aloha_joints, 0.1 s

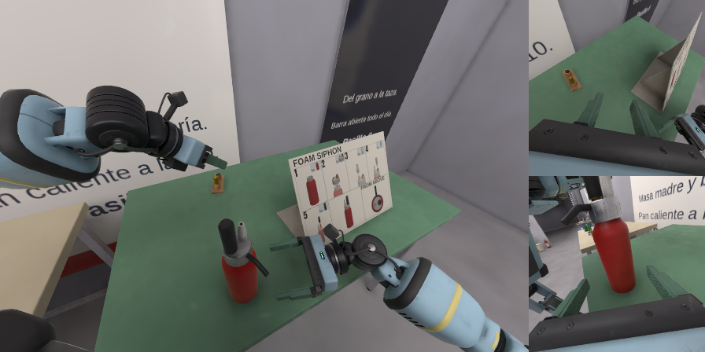R joints 68 32 -61 101 -58 54 -75, 403 29 93, -29 94 -20, 96 30 1, 101. L joints 122 62 -77 124 -109 68 43, 541 221 288, 66 -28 -70, -39 -92 0, 48. Torso joints 404. Base. Head 12 37. Camera 199 18 523, 78 17 -60, 21 -98 0
[2.131, 1.084, -1.352, 2.166, -1.895, 1.187, 0.759, 0.44, 1.192, 0.560, -1.056, 1.756, -1.004, 0.941, -1.307, 0.91, 0.404, 0.000, 0.000, 0.000, 0.210, 0.647]

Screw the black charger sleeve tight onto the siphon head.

[2.131, 1.084, -1.352, 2.166, -1.896, 1.187, 0.759, 0.44, 1.163, 0.529, -1.069, 1.719, -1.018, 0.933, -1.344, 0.91, 0.404, 0.000, 0.000, 0.000, 0.208, 0.647]
